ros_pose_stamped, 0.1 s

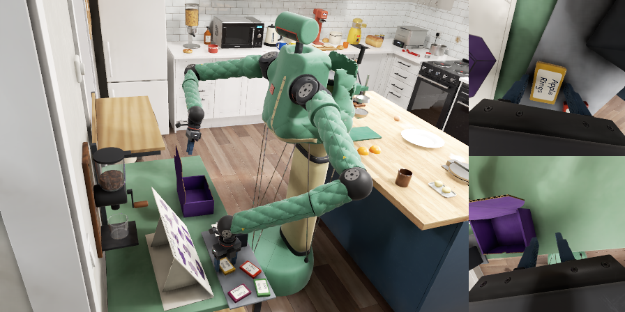R 591 -77 181, 22 20 -96, 0 -98 -21, 35. L 589 610 23, 0 0 -100, -97 -26 0, 70. Base. Camera 970 1633 1194, -30 -81 -51, -95 32 6
right_pose: {position: {x: 0.5907, y: -0.0769, z: 0.1810}, orientation: {x: -0.989, y: 0.012, z: -0.109, w: 0.103}}
right_gripper: {position: 0.0348}
left_pose: {position: {x: 0.5889, y: 0.6103, z: 0.0233}, orientation: {x: 0.794, y: -0.608, z: 0.000, w: 0.000}}
left_gripper: {position: 0.0704}
base: {forward: 0.0000, left: 0.0000, turn_left: 0.000}

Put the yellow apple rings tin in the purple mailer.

right_pose: {position: {x: 0.5908, y: -0.0767, z: 0.1809}, orientation: {x: -0.989, y: 0.012, z: -0.109, w: 0.103}}
left_pose: {position: {x: 0.5891, y: 0.6101, z: 0.0241}, orientation: {x: 0.794, y: -0.608, z: 0.000, w: 0.001}}
left_gripper: {position: 0.0404}
